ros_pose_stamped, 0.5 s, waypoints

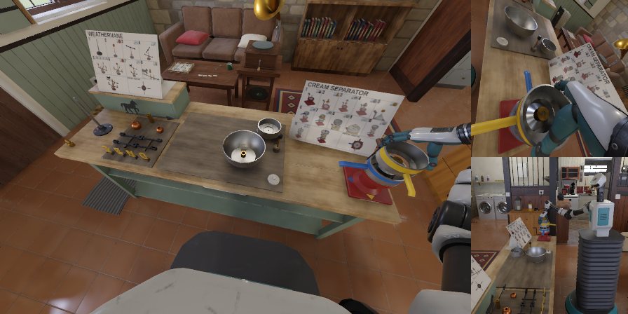R 518 -518 220, -5 -4 -100, 66 74 -7, 96, tips 15 -23 117, 20 116 117, 4 116 121, -12 111 120, -28 108 100. Base. Camera 86 7 677, 59 11 -80, 17 -99 -1
pose: {position: {x: 0.5185, y: -0.5185, z: 0.2202}, orientation: {x: -0.356, y: -0.934, z: 0.030, w: 0.018}}
gripper: {position: 0.0960}
thumb: {thumb_x: 0.0148, thumb_y: -0.0234, thumb_z: 0.1172}
index: {index_x: 0.0205, index_y: 0.1160, index_z: 0.1174}
middle: {middle_x: 0.0041, middle_y: 0.1161, middle_z: 0.1207}
ring: {ring_x: -0.0123, ring_y: 0.1110, ring_z: 0.1200}
little: {little_x: -0.0285, little_y: 0.1080, little_z: 0.0999}
base: {forward: 0.0000, left: 0.0000, turn_left: 0.000}

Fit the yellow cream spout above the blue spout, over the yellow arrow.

pose: {position: {x: 0.5178, y: -0.5190, z: 0.2022}, orientation: {x: -0.356, y: -0.934, z: 0.030, w: 0.016}}
thumb: {thumb_x: 0.0109, thumb_y: -0.0072, thumb_z: 0.1222}
index: {index_x: 0.0186, index_y: 0.1058, index_z: 0.1208}
middle: {middle_x: 0.0055, middle_y: 0.1035, middle_z: 0.1232}
ring: {ring_x: -0.0106, ring_y: 0.1046, ring_z: 0.1220}
little: {little_x: -0.0284, little_y: 0.1080, little_z: 0.0999}
base: {forward: -0.0001, left: -0.0001, turn_left: 0.000}
